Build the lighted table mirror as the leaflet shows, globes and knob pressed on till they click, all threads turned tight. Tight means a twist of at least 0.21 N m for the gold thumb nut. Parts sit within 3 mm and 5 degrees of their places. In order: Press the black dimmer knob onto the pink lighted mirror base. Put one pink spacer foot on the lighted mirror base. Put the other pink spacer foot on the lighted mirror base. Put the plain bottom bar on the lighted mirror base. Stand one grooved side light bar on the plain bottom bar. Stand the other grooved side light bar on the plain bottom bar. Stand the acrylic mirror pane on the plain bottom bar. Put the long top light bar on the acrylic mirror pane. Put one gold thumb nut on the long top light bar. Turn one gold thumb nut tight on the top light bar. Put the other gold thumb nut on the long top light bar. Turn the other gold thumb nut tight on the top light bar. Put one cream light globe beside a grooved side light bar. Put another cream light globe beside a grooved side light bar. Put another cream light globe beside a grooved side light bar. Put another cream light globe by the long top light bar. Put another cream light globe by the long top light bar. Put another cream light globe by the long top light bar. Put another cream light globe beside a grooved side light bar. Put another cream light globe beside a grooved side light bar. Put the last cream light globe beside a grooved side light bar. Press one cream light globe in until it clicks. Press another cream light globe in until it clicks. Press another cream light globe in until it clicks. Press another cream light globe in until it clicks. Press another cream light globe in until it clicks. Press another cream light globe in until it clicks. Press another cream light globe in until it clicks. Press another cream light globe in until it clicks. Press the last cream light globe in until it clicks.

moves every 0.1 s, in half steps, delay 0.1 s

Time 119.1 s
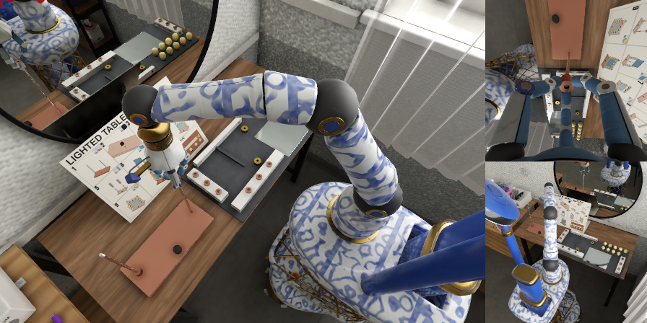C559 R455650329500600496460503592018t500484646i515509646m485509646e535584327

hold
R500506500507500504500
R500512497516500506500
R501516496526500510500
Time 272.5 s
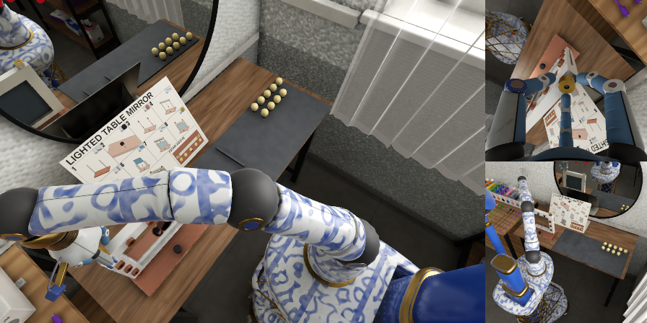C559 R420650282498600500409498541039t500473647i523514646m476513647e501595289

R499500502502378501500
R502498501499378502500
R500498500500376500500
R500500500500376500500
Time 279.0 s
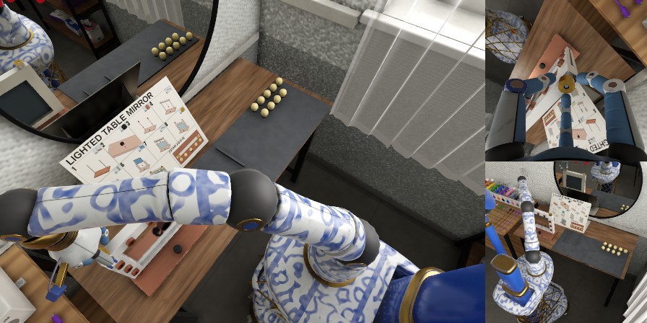C559 R420650282498600501408498540038t500473646i523513646m476514646e500595290

R500500500502382501500
R500500500502382501500
R500498500500382500500
R500498500500382500500
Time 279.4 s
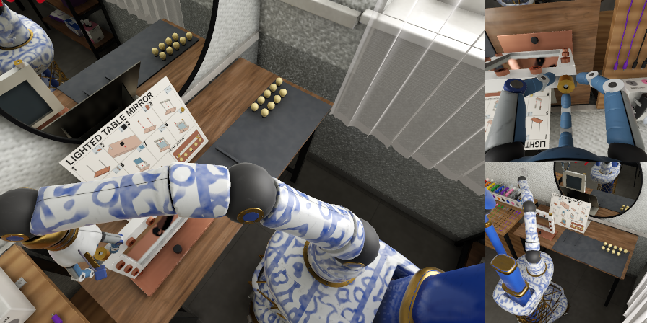C559 R419650282498600501415499448039t500472646i523513646m476514646e500596293

R500500500500382500500
R500500500499384502500
R500500500499384502500
R500500500500382503500
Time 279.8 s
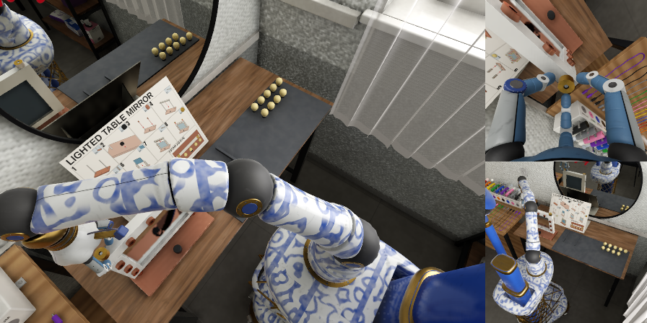C559 R419650282498600500472500404039t500472646i523513646m476514646e499597296

R498500499502382501500
R498500499502382501500t500502500i498499500m502499500
R501500498500382500500t500507500i493496500m507496500
R503498500499382502500t500504500i498499500m502499500
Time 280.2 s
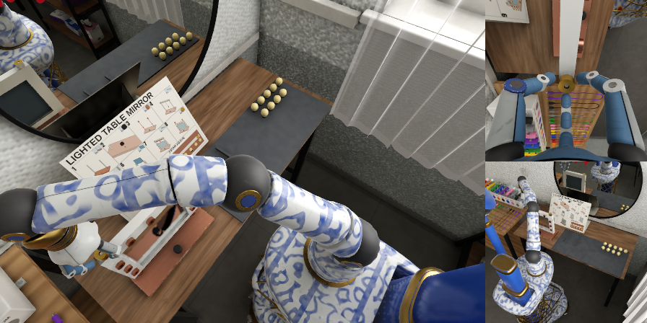C559 R419650281498600501562502422037t500473646i523513646m477513646e498599299

R501498498499382502500t500505498i493496497m507496497
R500500500500390503500t500501500i499499500m502499500
R500500500502430501500t500503501i497498501m503498501
R500500500500472500500i502501501
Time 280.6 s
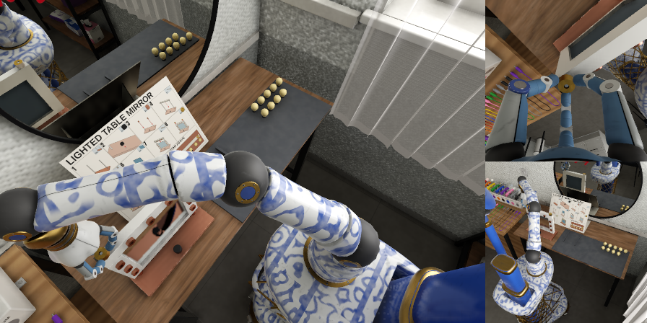C559 R419650281498600501599502490026t500478645i518511646m482510646e498600301

R500500500t500503501m503499501
Rt500503498i494497497m506497497
R500500500500510500500t500507496i488493495m511494494
R500500500500550500500t500507496i488493495
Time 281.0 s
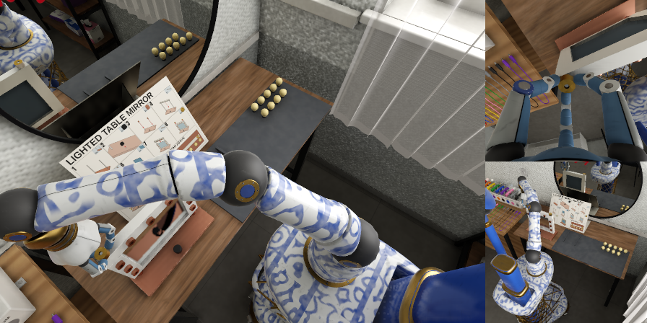C559 R419650281498600500600502495024t500480647i519511646m483510647e498600301

R499498502500594500500t500508496i487493494m512493493
R499498502501618498500t500510496i485492493m514492492e502498491
R499498502501624498500t500512494i482491491m516490490
R500498503500624500500t500514493i480489489m518489489
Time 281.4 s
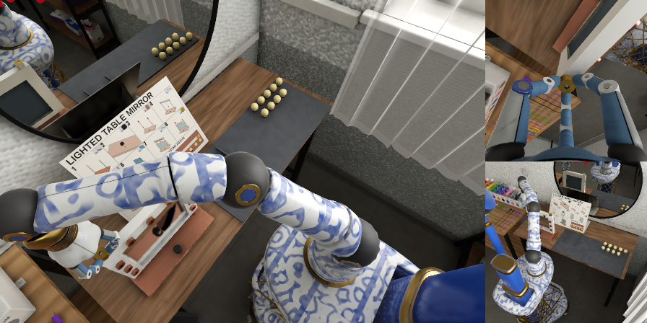C559 R419650281498600501575502434021t500482645i517509646m485509646e498599299

R502498501500624500500t500515492i478488487m520488487
R502498501498624499500t500515492i477487486m521487486
R502498501498624499500
R502498501500624500500
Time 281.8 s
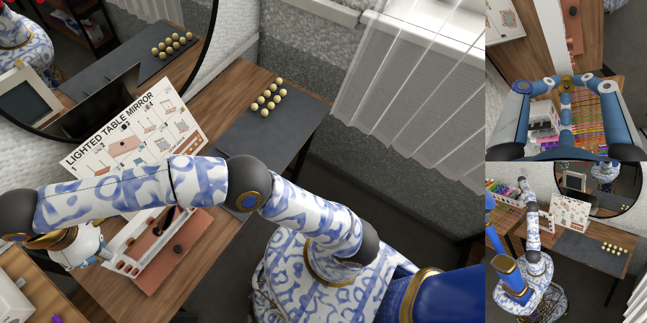C559 R419650282498600500496500400020t500482645i517509645m485508646e499597296

R502498501501624498500
R501498498500624497500
R501498498498624499500
R503498500500622500500
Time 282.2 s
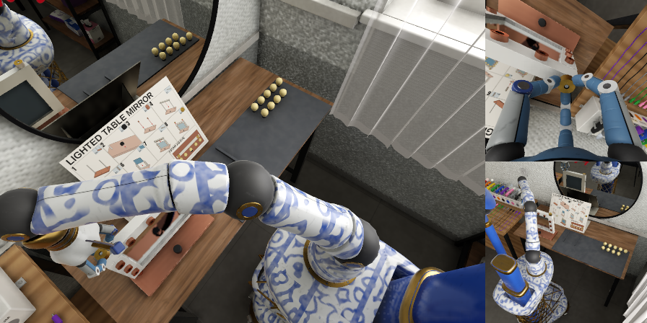C559 R419650282498600501420499440020t500482645i516509645m484507645e500596293

R503498500500622500500t500516492m521489487
R501498498498624499500
R501496498498624499500
R501498498501624498500
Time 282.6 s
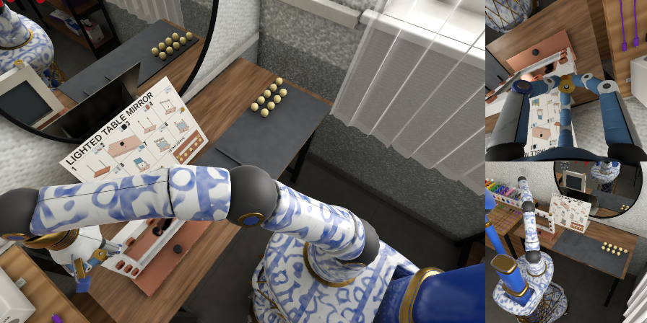C559 R419650282498600500403498525020t500482645i517509645m485508645e500595290

R501498498501624498500
R500498497500624500500
R500498497500616500500
R500498497500574500500
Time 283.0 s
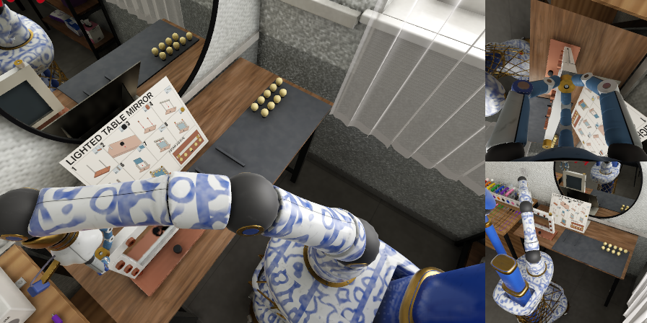C559 R420650282498600501448499586020t500482645i517508645m485509645e501595287

R498498499500530500500
Ri474490485m518485487
hold
R497498497500506500500i473491485m517485488
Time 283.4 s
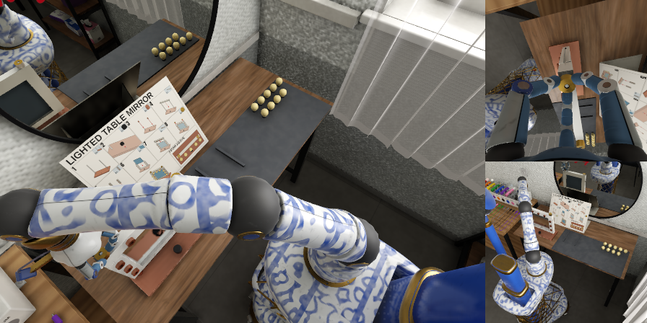C559 R420650282498600501479499598020t500482645i519507646m487510645e501594286

R497498497500544500500
R497498497500578500500i473492485m516484488
R498498499500562500500
R497498500500528500500
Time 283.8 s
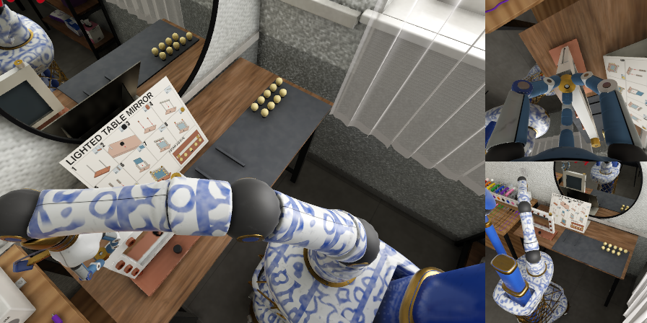C559 R420650281498600500507500600021t500482645i518507646m487511646e501595284

Ri474495486m517480487
Ri474496486m516479487
R501498498500506500500i474497486m516478486
R501498498500544500500
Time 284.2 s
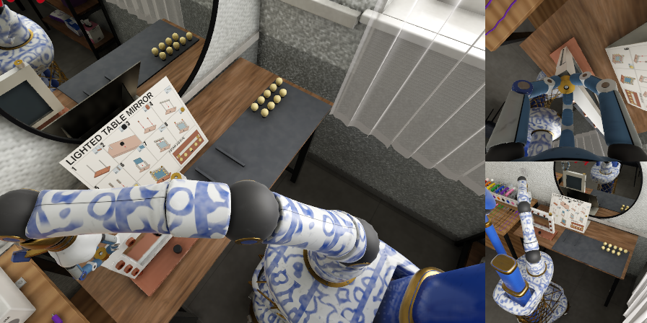C559 R419650281498600500519500598020t500482645i517505645m486512646e501595284

R501498498500578500500t500515493i473498486m516477486
R501498498500564500500m515475486
R501498498500528500500i472501486m514473485
Ri471503486m512472486
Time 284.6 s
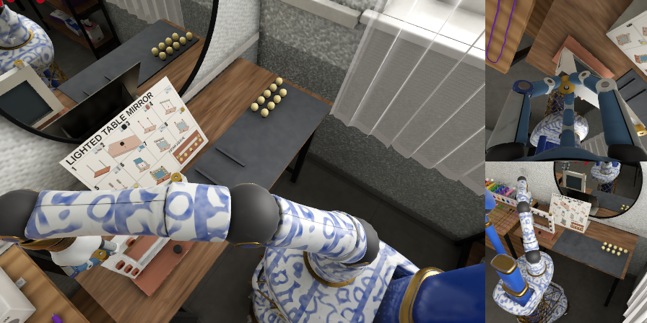C559 R419650281498600500554501584020t500483645i518503645m488514646e501595283

hold
Rt500511495i478500490m511479489
R501498498500498500500t500504498i493500497m504494497
R501496498500494500500t500499500i501500500m499500500
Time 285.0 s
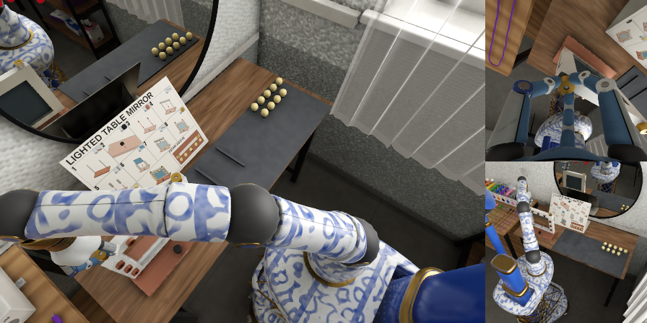C559 R419650281498600500554501584020t500483645i518503645m488514646e501595283

Rt500499500i501501500m499500500
R502496501t500498500i501501500m498500500
R502494501t500497500i501502500m498500500
R502490501t500494500i503504500m493502500
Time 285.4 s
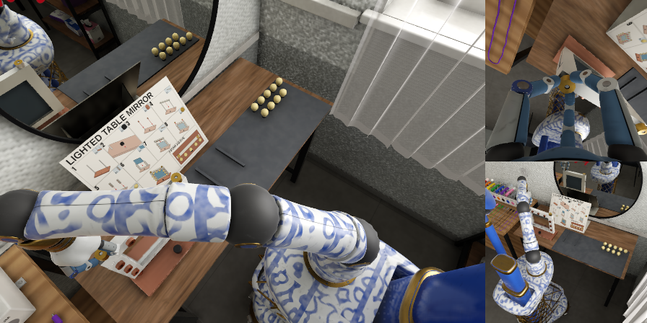C559 R419650281498600500552501585025t500481645i521504645m486516646e501595283

R502480501t500493500i505507500m492500500
R502472501t500494501i503508501m492499501
R502466513500498500500
R506466532503496500500i500504501m497499500
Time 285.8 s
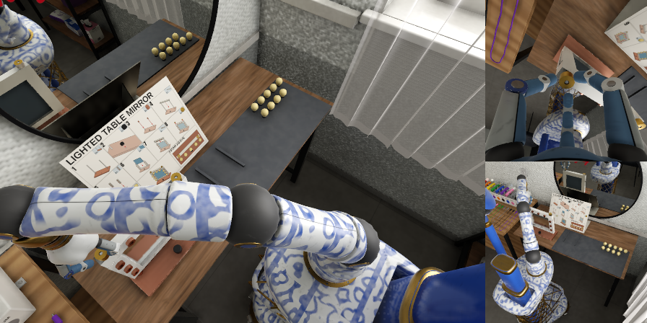C559 R420646281498600500552501585036t500474646i524510646m479516646e501595283

R516474567507492498500
R525486599508486497500m499499500
R532498621508482497500
R537506631511482496500
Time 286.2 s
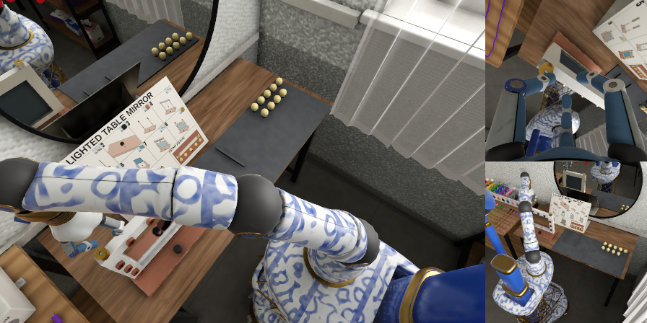C559 R424641297500600505546496589040t500473646i524513647m476514646e504592289

R542510631512480495500
R546512629512478495500
R551514627511476494500
R555514625510476495500e532482542
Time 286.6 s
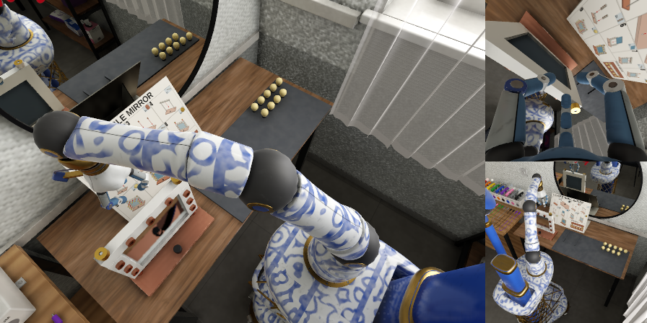C559 R432643321502599512533488594040t500473646i524513647m476514647e508588295

R559518624508474494500e531484543
R563522622508472491500
R567526618505468488500
R570528615502466489500
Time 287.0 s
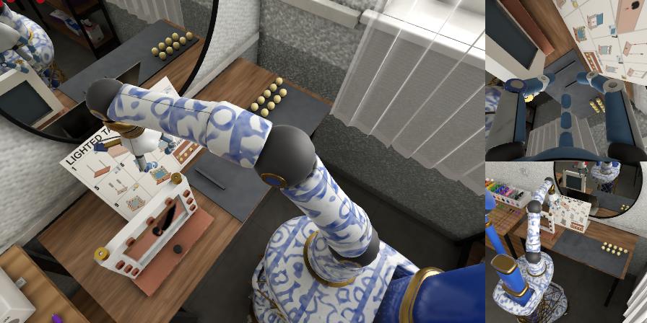C559 R446648350505598519512481597040t500473646i524513647m476514647e516585306

R572532614499464489500
R574536610496462489500
R578542606493460486500
R583544602492458488500
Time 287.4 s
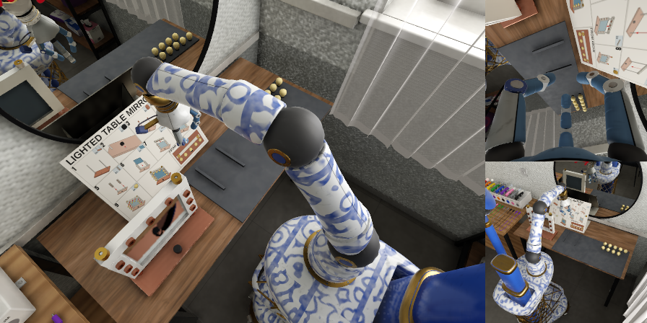C559 R459654371508598519487482597040t500473646i524513647m476514647e519585313

R584546601489456491500
R585548597487454491500
R585552597485452492500
R587552595486452495500
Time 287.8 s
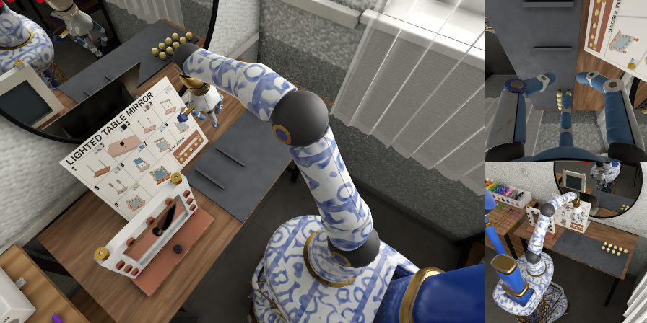C559 R477664392511598515457491590040t500473646i524513647m476514647e523588325

R587554595486452498500
R588554594486450501500
R587558592486448504500
R588560591489450506500
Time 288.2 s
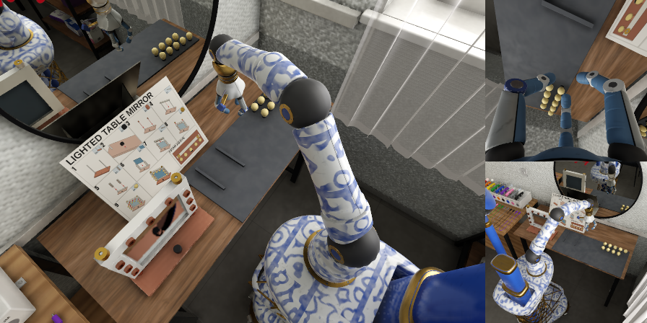C559 R495675412510599507428502569040t500473646i524513647m476514647e530595340

R588564588492450506500
R587566582495452509500
R578566569498458509500
R564564554499468507500
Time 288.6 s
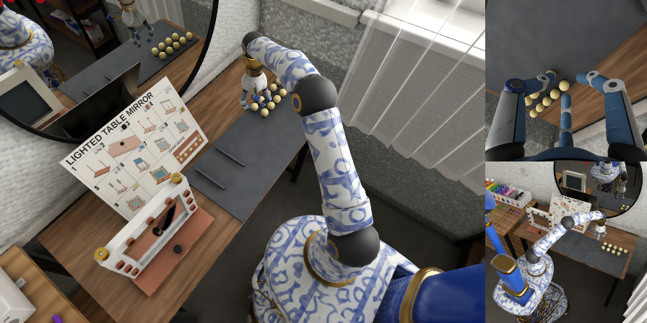C559 R513688430504600502408503539040t500473646i524513647m476514647e540608355

R539554532499480504500
R518540516502490501500
R505520504
hold
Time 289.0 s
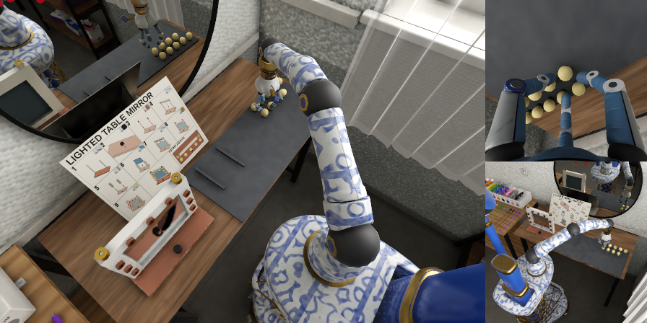C559 R523700438501600501403501523040t500473646i524513647m476514647e546618362

R500500500
hold
R498504499
R498520499
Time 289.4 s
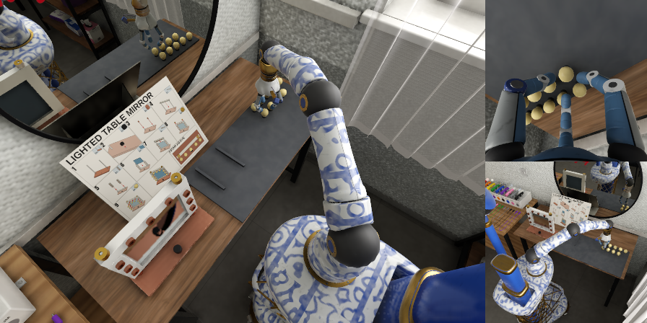C559 R523701438501600502403501524040t500473646i524513647m476514647e546618362

R500538500
R500546500
R501540498
R501524498
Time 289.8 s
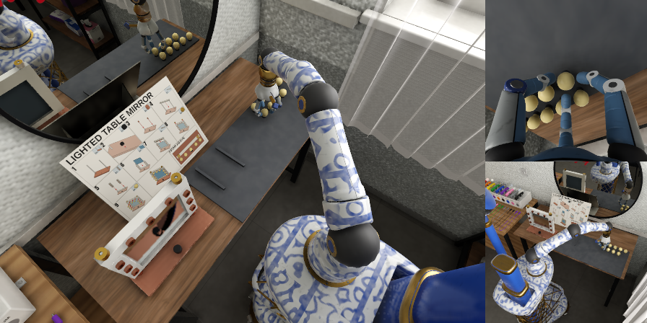C559 R523708438501600502403501523040t500473646i524513647m476514647e545620363

hold
hold
Rt500502500i497499500m503499500
Rt500508500i496498500m505497500
Rt500504500i496498500
